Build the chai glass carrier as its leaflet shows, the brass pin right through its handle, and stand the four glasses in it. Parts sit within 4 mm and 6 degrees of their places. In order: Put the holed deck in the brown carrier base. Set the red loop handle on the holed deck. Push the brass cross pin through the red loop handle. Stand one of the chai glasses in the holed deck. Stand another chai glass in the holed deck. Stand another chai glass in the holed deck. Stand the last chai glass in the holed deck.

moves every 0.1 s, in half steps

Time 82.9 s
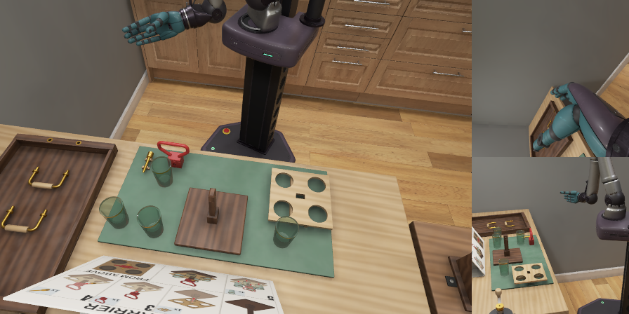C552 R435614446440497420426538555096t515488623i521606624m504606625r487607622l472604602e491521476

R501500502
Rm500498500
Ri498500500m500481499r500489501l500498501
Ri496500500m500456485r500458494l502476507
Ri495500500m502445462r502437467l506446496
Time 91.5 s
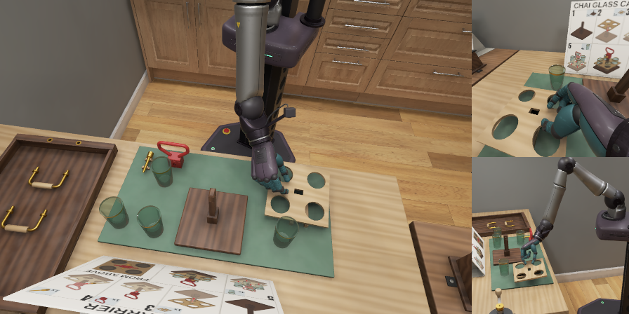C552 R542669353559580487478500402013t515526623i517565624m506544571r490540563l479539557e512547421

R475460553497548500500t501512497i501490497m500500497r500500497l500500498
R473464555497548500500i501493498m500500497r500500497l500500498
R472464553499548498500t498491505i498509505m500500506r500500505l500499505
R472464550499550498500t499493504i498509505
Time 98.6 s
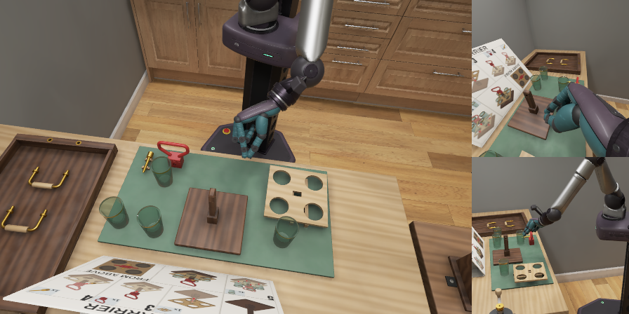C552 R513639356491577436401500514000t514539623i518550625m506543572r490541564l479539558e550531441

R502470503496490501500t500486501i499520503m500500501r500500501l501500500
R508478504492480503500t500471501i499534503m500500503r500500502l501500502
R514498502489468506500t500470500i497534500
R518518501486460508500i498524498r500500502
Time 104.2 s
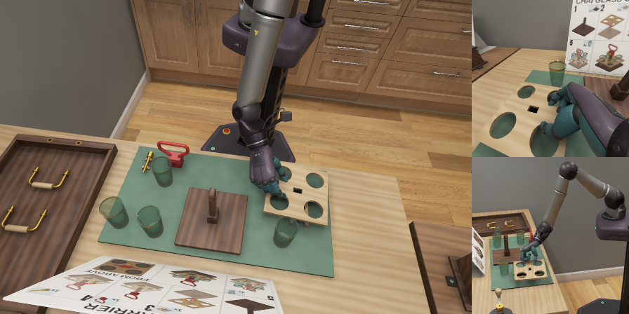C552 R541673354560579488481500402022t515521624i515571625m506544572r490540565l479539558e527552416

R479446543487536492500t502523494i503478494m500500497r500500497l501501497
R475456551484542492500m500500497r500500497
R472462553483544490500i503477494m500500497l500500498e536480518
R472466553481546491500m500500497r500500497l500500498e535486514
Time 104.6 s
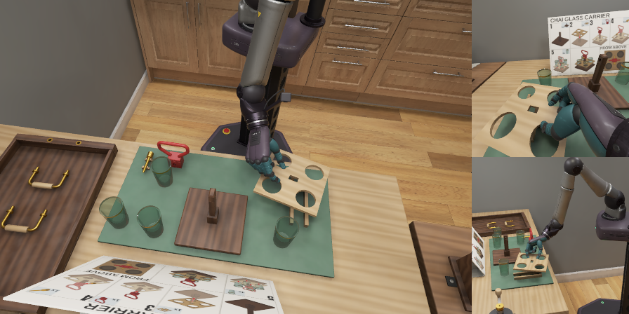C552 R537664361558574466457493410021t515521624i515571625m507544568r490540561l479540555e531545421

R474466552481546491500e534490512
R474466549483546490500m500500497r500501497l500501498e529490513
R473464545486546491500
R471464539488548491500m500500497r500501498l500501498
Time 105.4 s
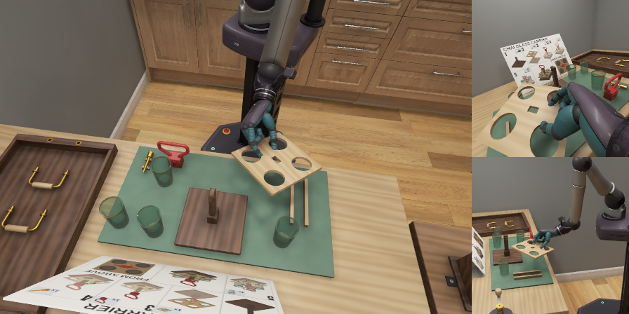C552 R528653370536564432417488445021t515521624i515570625m507544563r490542557l478542551e541539428

R470460490505550494500
R470460480508548494500
R470460473512548493500
R471460467514548492500
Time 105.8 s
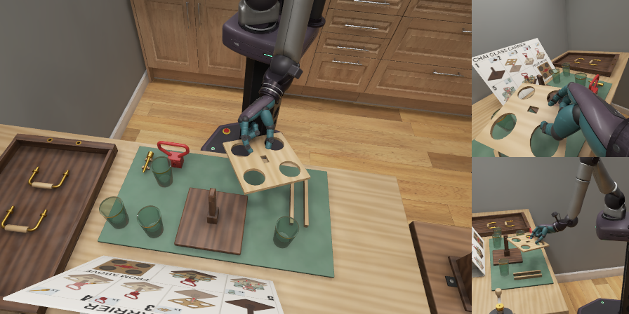C552 R522646367518566427405492470022t515521624i515570625m507545563r490542556l478542551e544532437

R471460464517548493500
R472460461517548493500
R473460460515546494500
R473462463514544492500
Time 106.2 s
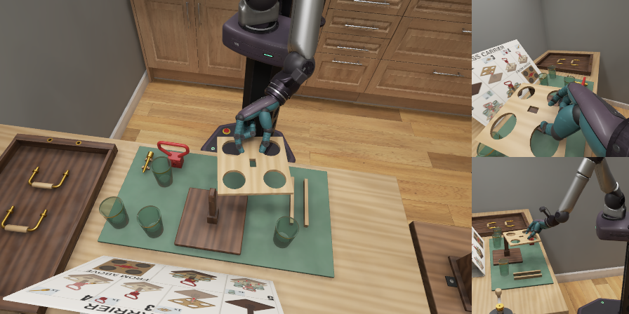C552 R515639360499573431400498500022t515521624i515571625m507545563r490542556l478542551e545529442

R476474471512536493500
R484494482511526494500
R490508493
R496508498
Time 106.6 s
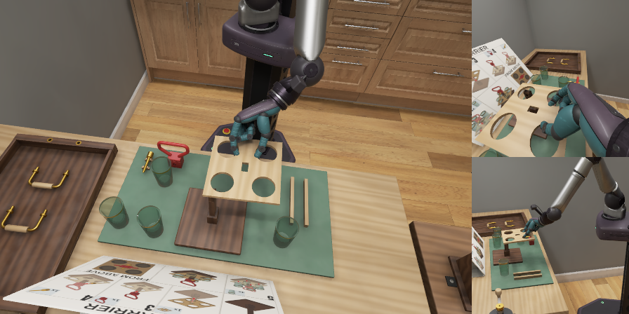C552 R513639356492577436401500514022t515521624i515571625m507545563r490542556l478542551e543530440

R497502502500504500500
hold
hold
hold
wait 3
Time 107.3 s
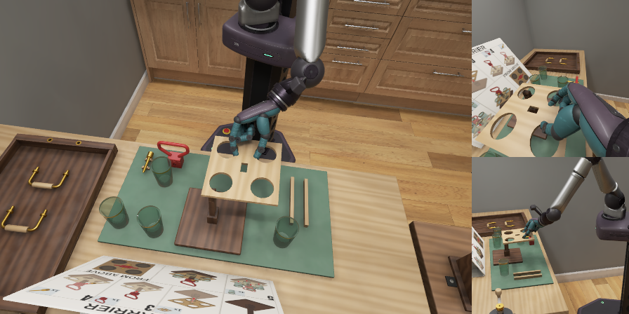C552 R513639356491577437401500515022t515521624i515571625m507545563r490542556l478542551e543530439

R483498490498498501500
R466498478497498502500
R451498467495500504500
R445496463495500504500
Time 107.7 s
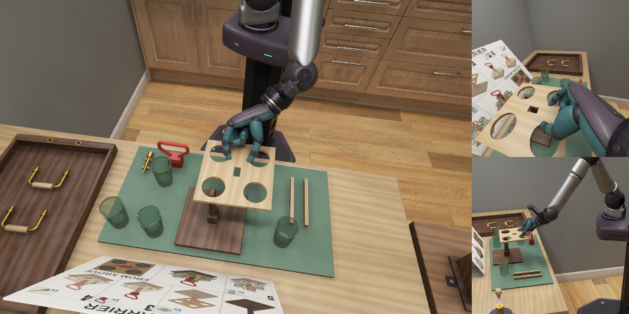C552 R507639352490576435401499515022t515521624i515571625m507545563r490542556l478542551e542532437

R443496463495500504500e494518475
R443496463494498502500
R448498466494498502500
R456500470495500504500
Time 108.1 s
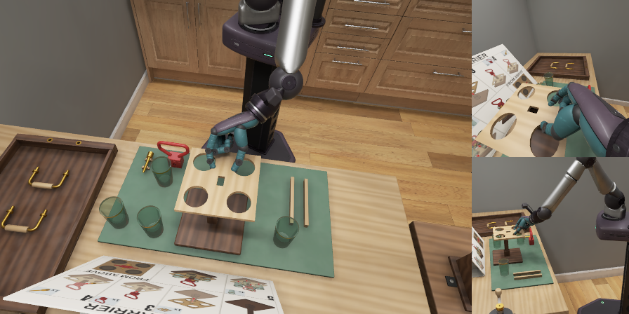C552 R498639346489574433401498514022t515521624i515571625m507545563r490542556l478542551e541534433

R467502479497500502500
R479506488
R488512497
R494514499
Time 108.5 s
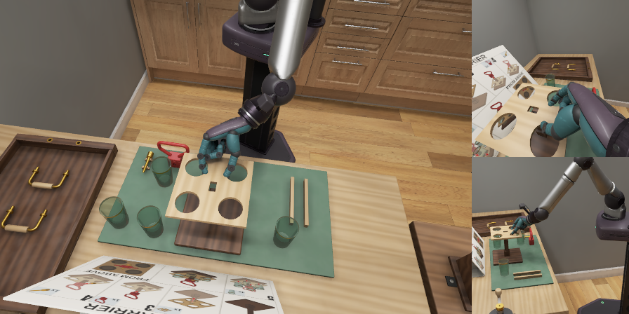C552 R495640343489573433401498514022t515521624i515571625m507545563r490542556l478542551e540537431

R498514501
R500516503
R500516503
R500516503
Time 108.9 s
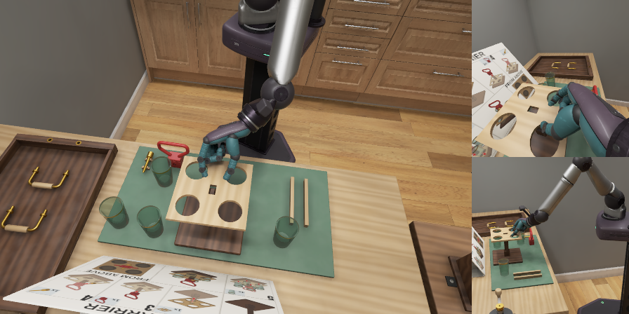C552 R495643343489573433401497514022t515521624i515571625m507545563r490542556l478542551e540539429

R500514503
R500514503
hold
R500504503
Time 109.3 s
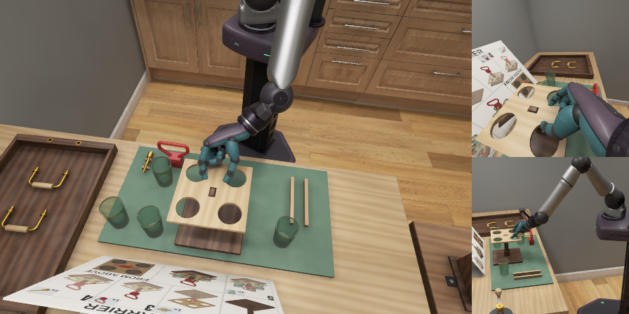C552 R495646343489573433401497514022t515521624i515571625m507545563r490542556l478542551e541540427

hold
hold
R500518503
R500540503500502500500
R501562502
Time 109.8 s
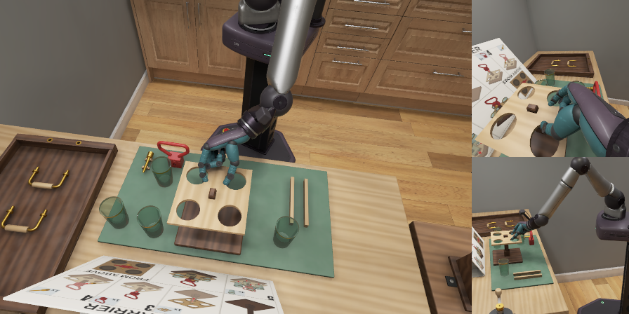C552 R495648343488573433401497514022t515521624i515571625m507545563r490542556l478542551e542542426

R501572502500504500500e520554460
R501574504
R500570503
R500556503
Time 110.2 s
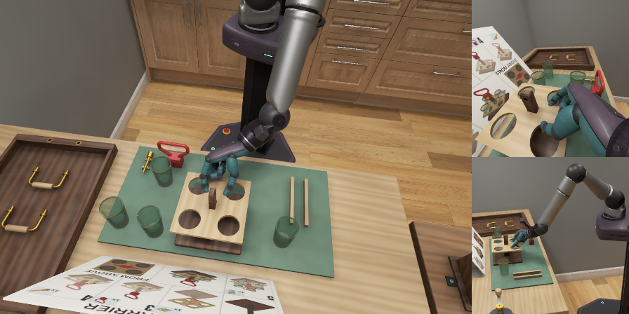C552 R495662343487573433401497516022t515521624i515571625m507545563r490542556l478542551e544551419

R500540503
R500528503
R500522503500502500500t502517496i502483495r500501499
R500516503t501506499i501494499r500501500
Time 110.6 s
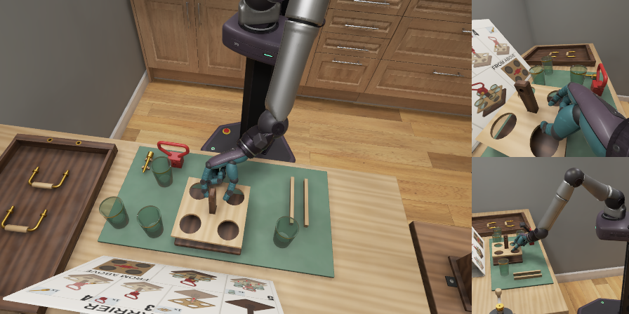C552 R495667343487573433401497517022t515521624i515571625m507545563r490543556l478542551e545556416

R500508503502502499500t500499500i500501500r500499500
R498500501513500498500t500497500i501503500r500499500
R499496498526500495500t500495500i500505500
R499496498526500495500t500492500i500508500m500499505r500499504l500498503
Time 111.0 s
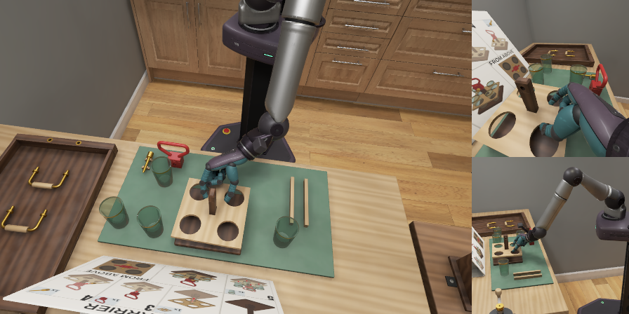C552 R495668343487579440401497517028t515517624i515575625m507545563r490542556l478542551e543556416

R500496500t500495500i500506500m500498507l501497505
Rt500498500m500498508r500499507l500499503
Rm500500506l501498503
Rm500501504r500500504l501499503
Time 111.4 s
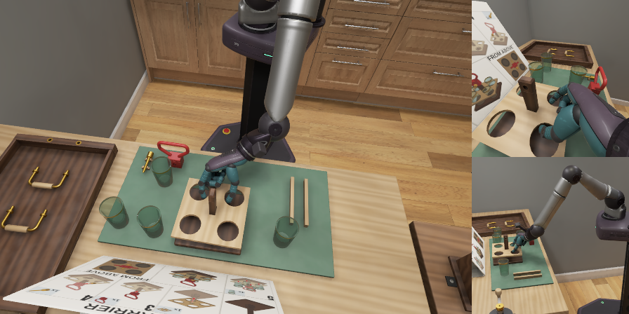C552 R495668343488582444401497517033t515513624i515580625m507542571r490540563l478540555e539554416

Rm500501503
Rr500500502
Rl500500502
R500490510
R502476526
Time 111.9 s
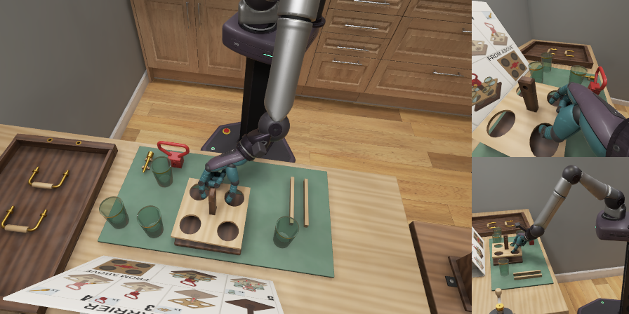C552 R495668343488582444401497517033t515513624i515580625m507543574r490540566l479539559e539554416

R505464551t500498500i500502500
R507460580e523448545
R506466602499500498500e530446550
R505476621
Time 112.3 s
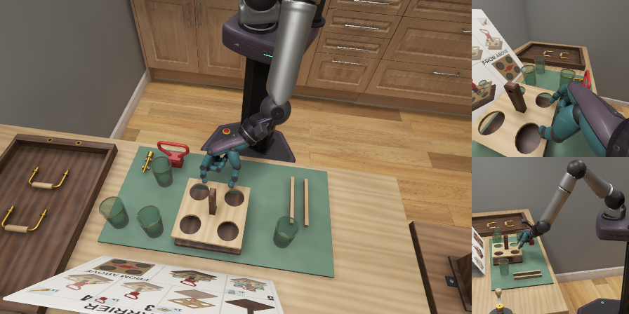C552 R496662354489582444401498516036t515512624i515582625m507543574r490540566l479539559e542546422

R498484628499500498500
R486488632499500498500
R465490625
R443490614499500498500
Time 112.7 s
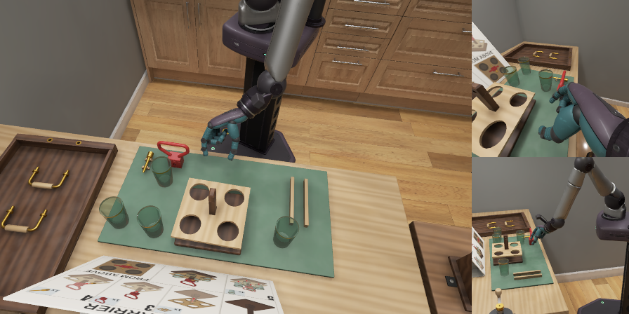C552 R494660374489581443401498516036t515512624i515582625m507543574r490540566l479539559e545539430

R418490598499500498500
R399490579
R387490563499500498500
R388492550
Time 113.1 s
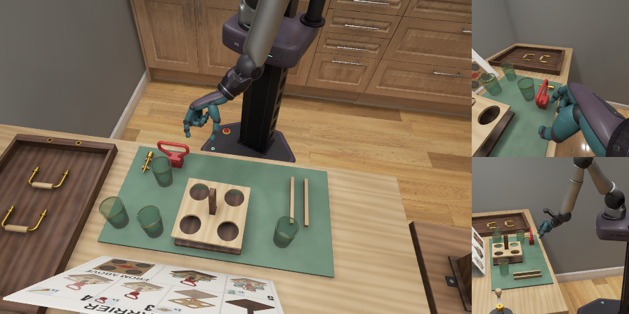C552 R482658387490581442401499516036t515512624i515582625m507543574r490540566l479539559e535535431

R404494541
R430494529
R457496519
R478496511
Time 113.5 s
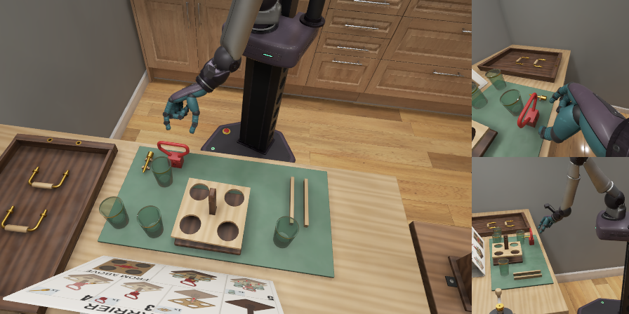C552 R466658394491581442401500516036t515512624i515582625m507543574r490540566l479539559e524534432

hold
hold
R500500503499500498500
hold
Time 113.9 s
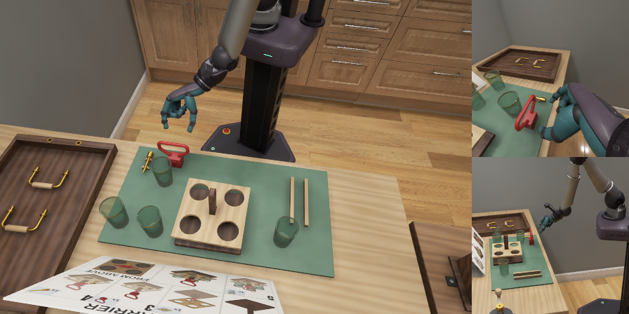C552 R465657394490581442401500516036t515512624i515582625m507543574r490540566l479539559e523534432

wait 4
R498498501
hold
hold
hold
R497518490
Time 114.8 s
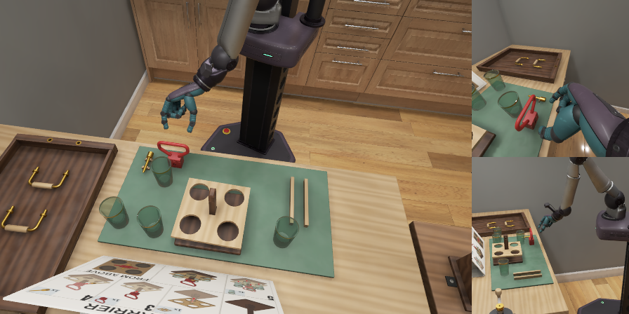C552 R465657394491581442401500516036t515512624i515582625m507543574r490540566l479539559e522534432

R495536474
R492556459
R492564452500498503500
R493564453
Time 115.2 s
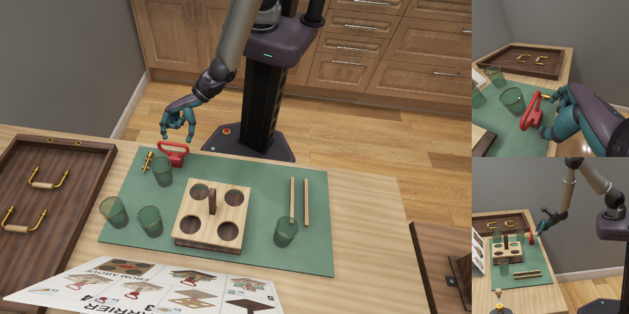C552 R464665388491581442401500516036t515512624i515582625m507543574r490540566l479539559e521541424

R495558459
R495546469500500500500
R496534478t500506500i500495500
R498520487
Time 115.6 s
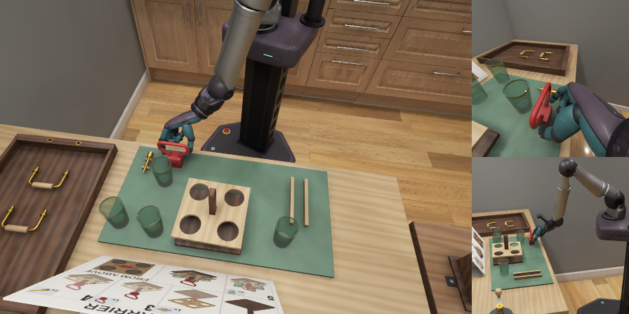C552 R463674382491581442401499515035t515513624i515581625m507543574r490540566l479539559e520550417

R498512494i500495500
Rt500504500i500495500e505508494
Rt500503500i500495500
Rt500503500i500495500
